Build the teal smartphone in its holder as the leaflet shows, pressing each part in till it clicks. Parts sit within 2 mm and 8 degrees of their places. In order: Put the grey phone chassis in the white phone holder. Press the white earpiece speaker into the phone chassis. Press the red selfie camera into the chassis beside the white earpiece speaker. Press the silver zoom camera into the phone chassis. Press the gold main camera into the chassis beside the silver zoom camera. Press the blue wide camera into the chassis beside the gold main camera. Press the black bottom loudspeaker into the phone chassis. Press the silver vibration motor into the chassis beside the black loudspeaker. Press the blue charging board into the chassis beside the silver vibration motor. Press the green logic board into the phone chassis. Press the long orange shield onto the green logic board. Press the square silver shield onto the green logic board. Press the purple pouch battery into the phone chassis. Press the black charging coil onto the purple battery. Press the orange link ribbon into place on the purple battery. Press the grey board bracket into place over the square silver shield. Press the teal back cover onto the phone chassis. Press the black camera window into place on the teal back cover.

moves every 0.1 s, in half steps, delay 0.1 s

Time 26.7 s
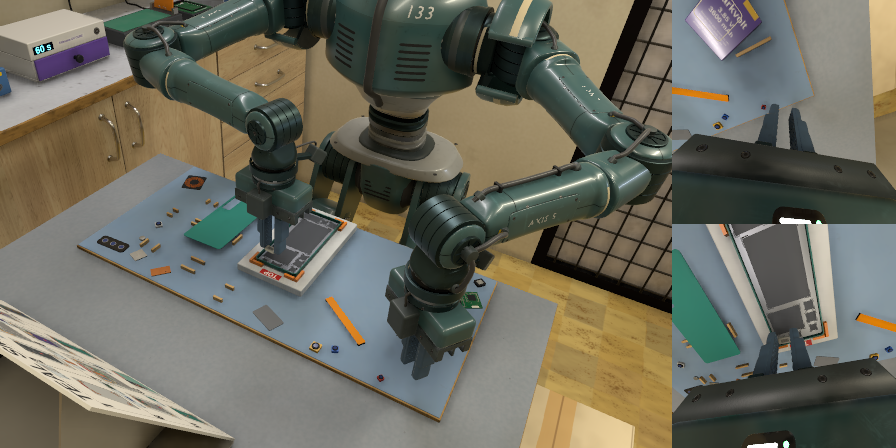C538 R486642415500600499586500450018e433588468 L535639358501600499544499410016e599583397

R502506493
R500506498
R500504500
hold
hold
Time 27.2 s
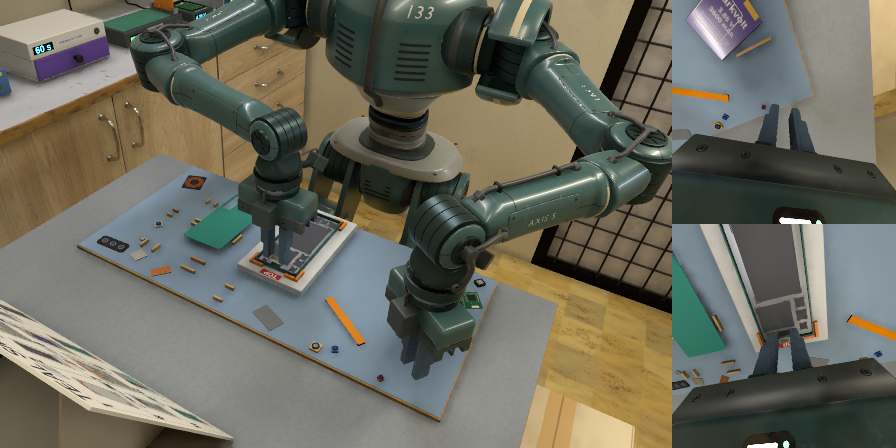C538 R488643413500600499589500454018e435588467 L535639358501600499544499410016e599583397

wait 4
R500500502
R500502502
R500504502
R500506502
R500508502
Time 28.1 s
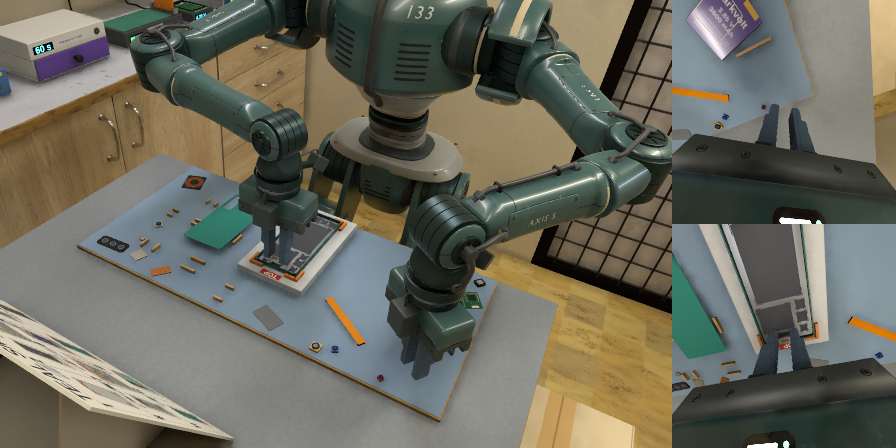C538 R488644413500600499589500454018e435589467 L535639358501600499544499410016e599583397

R500510502
R500508500
R500506500
R500506500
R500506500
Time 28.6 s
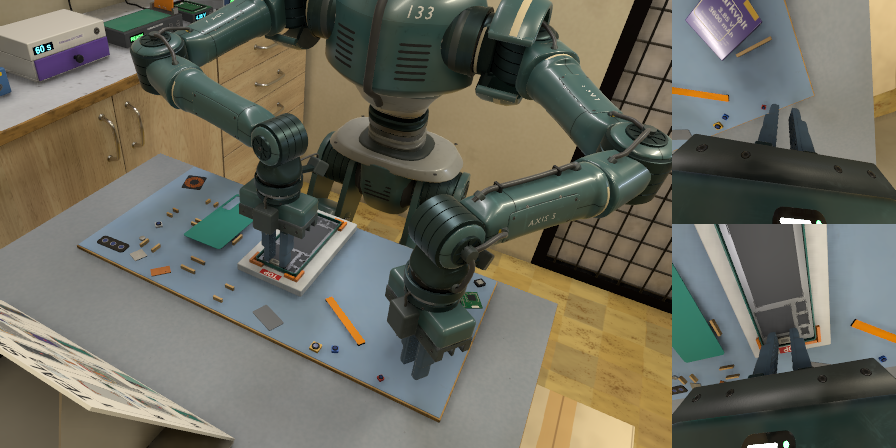C538 R488646413500600499589500453018e435590467 L535639358501600499544499410016e599583397

R500504500
R500504500
R500504500
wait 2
R500502500
R500500500500500500514
R500500500500500500503
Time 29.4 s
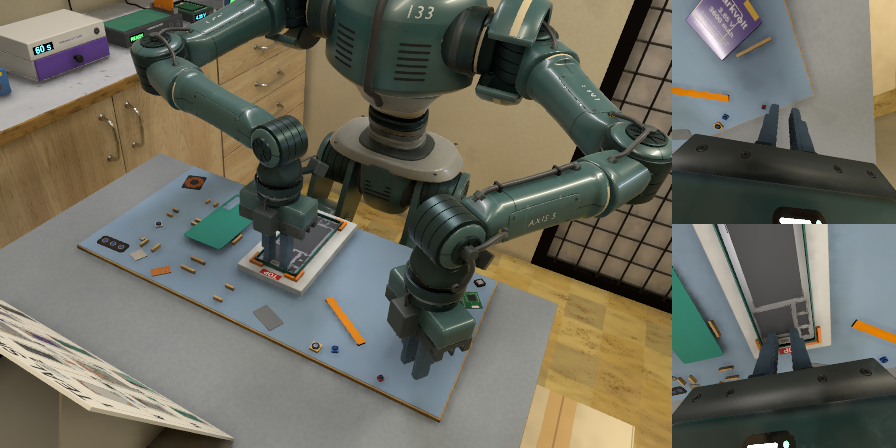C538 R488646413500600499589500453018e435590467 L535639358501600499544499410016e599583397

hold
hold
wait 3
R500494500 L495506503
R500486500 L485512508e494498499
R496478501500502500500 L471520515
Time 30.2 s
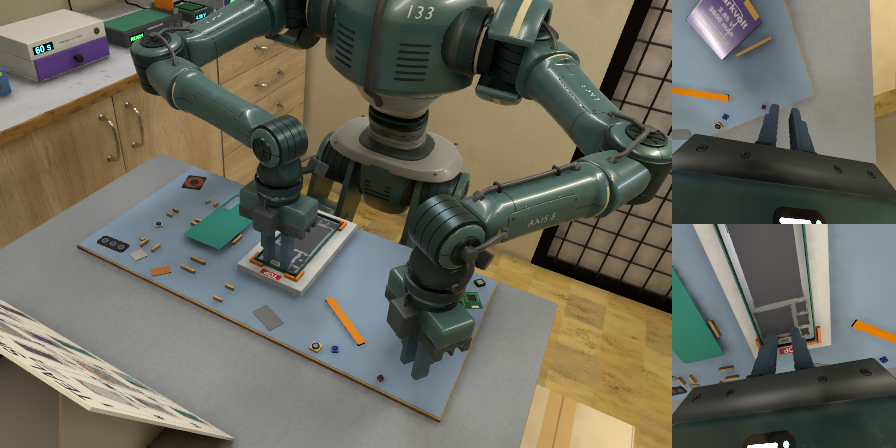C538 R488646413500600499589500453021e435590467 L535639359501600499544499410016e599583397

R487472505500506500500 L462526520
R467470516500512500500 L469530516
R447472526500518498500 L482528509
R424480535500524500500 L491522504
R410488543500528500500 L497514503
